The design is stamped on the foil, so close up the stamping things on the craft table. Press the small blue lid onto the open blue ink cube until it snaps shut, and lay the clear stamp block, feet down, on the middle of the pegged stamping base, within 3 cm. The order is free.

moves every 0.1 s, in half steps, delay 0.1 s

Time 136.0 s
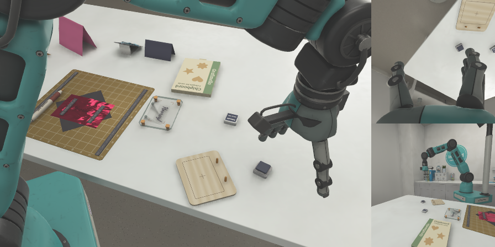C545 R543603332500600500461500592106t500436622i519562623m500562623r481562623

hold
Ri500502499r500502499
Ri500509496r500509496
Ri500512494r500512494
Ri500519488r500519488
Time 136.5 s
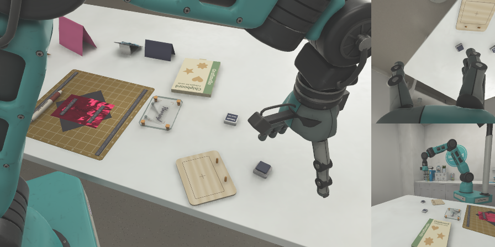C545 R543603332500600500461500592106t500436622i519565622m500562623r481565622

Ri500515490r500515490
Ri500511492r500511492
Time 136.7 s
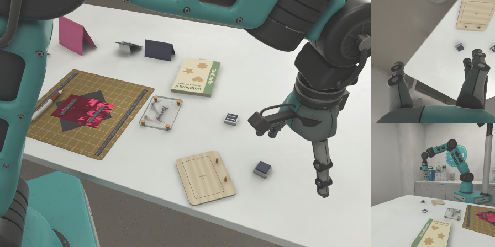C545 R543603332500600500461500592106t500436622i519575617m500562623r481575617

Ri500506495r500506495
hold
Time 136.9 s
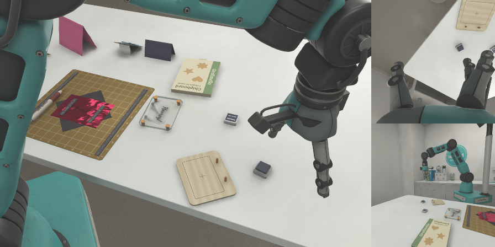C545 R543603332500600500461500592106t500436622i519584611m500562623r481584611

hold
R497506514500504500500t500504500m500496500
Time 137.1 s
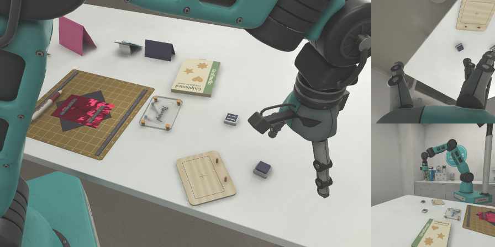C545 R543603332500600500461500592106t500436622i519585609m500562623r481585609

R494516538500510500500t500507500m500493500
R489526565500518500500t500510500m500491500
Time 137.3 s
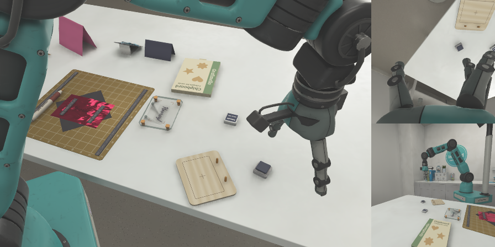C545 R543605336500600500464500593104t500440622i519585609m500558624r481585609

R485534583500524500500t500511499m500490499
R483540596500526500500t500509499m500490499
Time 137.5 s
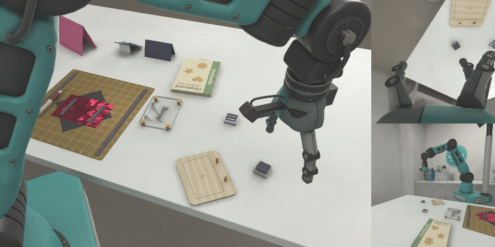C545 R542607342500600500470500595095t500444622i519585609m500554624r481585609

R483542596500526500500t500508500m500489500
R484542599500528500500t500506500m500489500
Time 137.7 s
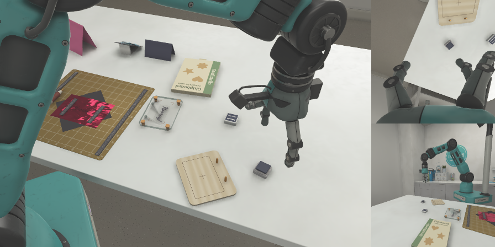C545 R540612355500600499481501598080t500451622i519585609m500546623r481585609

R484542599502528500500t500506500m500489500
R484540599502526500500t500507500m500489500
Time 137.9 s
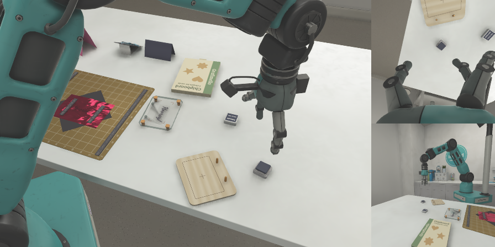C545 R538617365500600499492501600070t500454622i519585609m500539623r481585609

R482540598500526500500t500508500m500495500
R482542598500528500500t500508500m500495500
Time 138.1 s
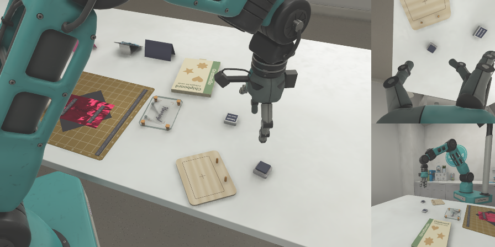C545 R537620373500600500499500600063t500456622i519585609m500534623r481585609

R485540597502528498500t500509500
R485540597502528498500t500508500
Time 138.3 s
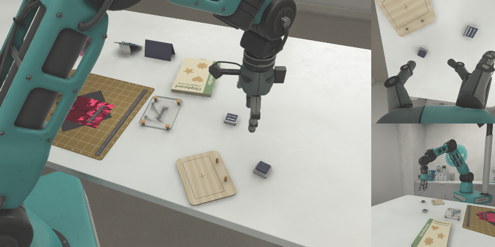C545 R534626386500600500511500599056t500462622i519585609m500532623r481585609

R483542596500526500500t500501500i500500499m500492499r500500499
R483546594500526500500t500511498i500498501m500476494r500498501
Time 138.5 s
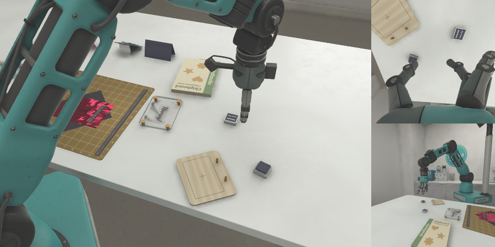C545 R533630396500600500521500598050t500465622i519585609m500530623r481585609

R485552593500526500500t500501499i500501499m500501500r500501499
R490556571502520500500t500505499m500501500
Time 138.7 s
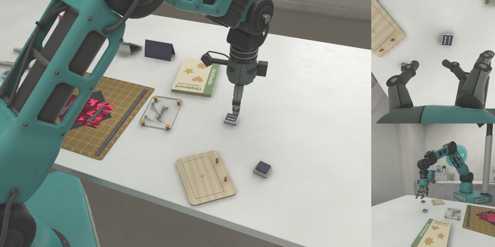C545 R531635406500600499530501595035t500469621i519582612m500518621r481582612

R493558544502512500500t500499500i500502498m500512502r500502498
R496544518i500503497m500507501r500503497
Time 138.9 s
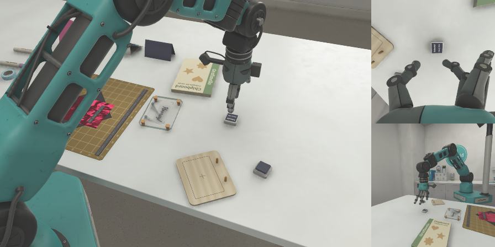C545 R530641411500600500535500594042t500469621i519583611m500525622r481583611

Ri500503497r500503497
R500502500i500502498r500502498
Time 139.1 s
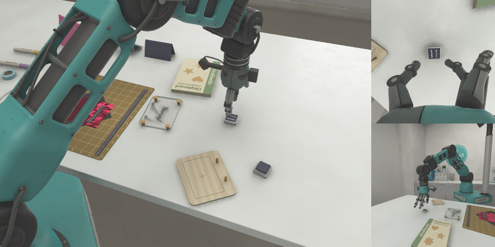C545 R530644412500600500535500593046t500468621i519583612m500529623r481583612

hold
R500500500
R502514498500502500500i500504496r500504496
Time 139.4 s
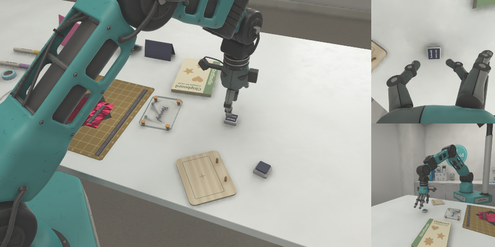C545 R530644412500600500535500594047t500468621i519582613m500530623r481582613

R504536499
R504548499500502500500
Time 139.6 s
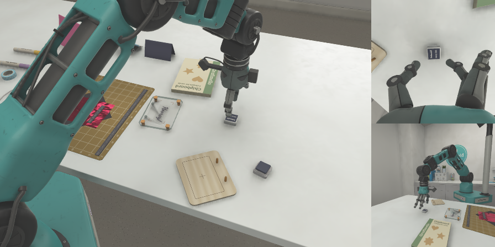C545 R530646412500600500536500593047t500468621i519582613m500530623r481582613

R502546500
R500538500
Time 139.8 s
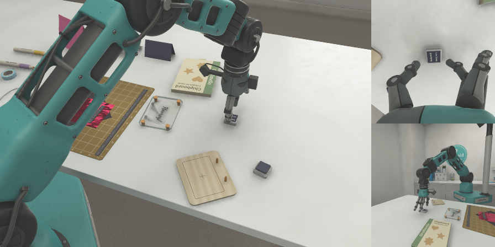C545 R530650412500600500537500593047t500468621i519582612m500530623r481582612

R500526500
R500514500
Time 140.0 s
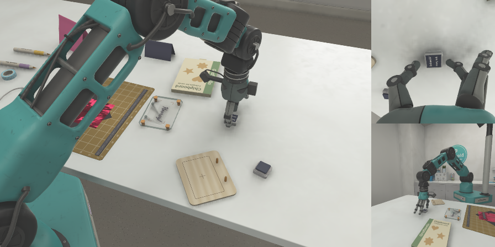C545 R530655412500600500537500593047t500468621i519582612m500530623r481582612

hold
hold
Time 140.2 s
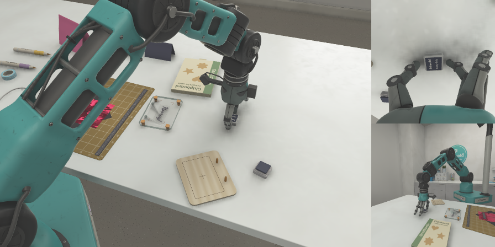C545 R531656412500600500537500593047t500468621i519582612m500530623r481582612

Rt500502500m500498500
Rt500505500m500495500
Rt500509500m500491500
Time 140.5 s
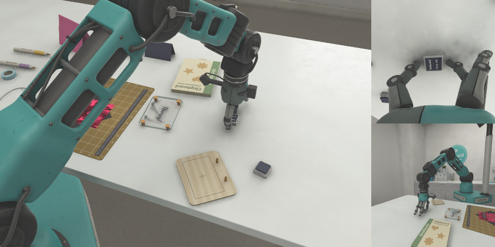C545 R531656412500600500537500593045t500469621i519582612m500529623r481582612

Rt500501500m500498500
Rt500514497i500503498m500480495r500503498
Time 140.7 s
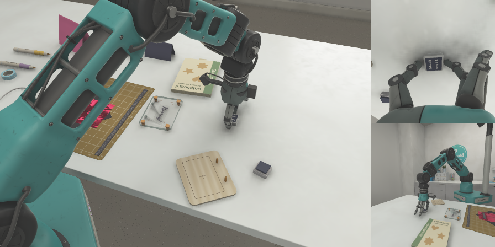C545 R531656412500600500537500593038t500472622i519582612m500525623r481582612

Rt500525491i500501500m500465484r500501500
R500496500t500531486i500497502m500459476r500497502
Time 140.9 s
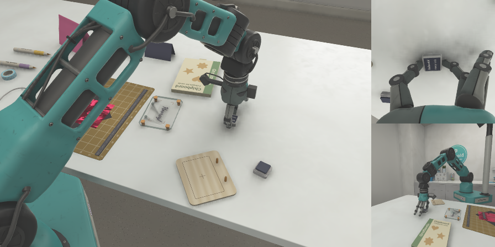C545 R530656412500600500537500593029t500476621i519583611m500520622r481583611

R500472500t500529487i500494504m500462478r500494504
R501448496t500530487i500495504m500461477r500495504
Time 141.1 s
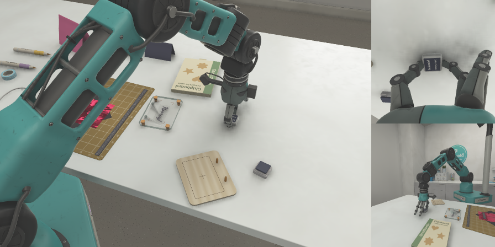C545 R530655412500600500537500593028t500477621i519580614m500520622r481580614

R509432477500504500500t500529487i500498502r500498502
R517432455500508500500m500460476
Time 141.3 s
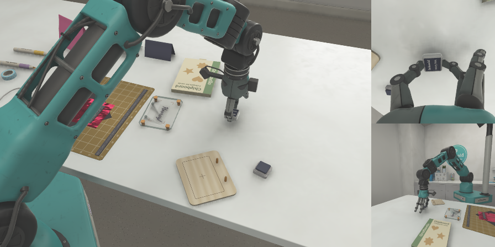C545 R531647410500600500538500593028t500477621i519575617m500520622r481575617

R527450426500512500500
R533478409500512500500i500499500r500499500
